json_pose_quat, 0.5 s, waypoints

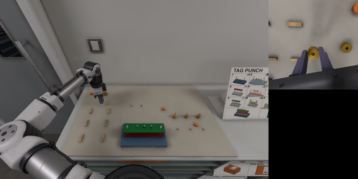R 729 207 939, 0 0 -100, 97 26 0, 28. Base. Head 0 42. Camera 254 0 1455, 74 0 -67, 0 -100 0
{"arm": {"position": [0.729, 0.207, 0.939], "rotation": [0.002, -0.610, -0.793, 0.002], "gripper": 0.028}, "base": [0.000, 0.000, 0.000], "head": [-0.001, 0.734]}

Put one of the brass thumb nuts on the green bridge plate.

{"arm": {"position": [0.671, 0.157, 0.966], "rotation": [0.004, -0.309, -0.951, 0.001], "gripper": 0.000}, "head": [-0.002, 0.736]}
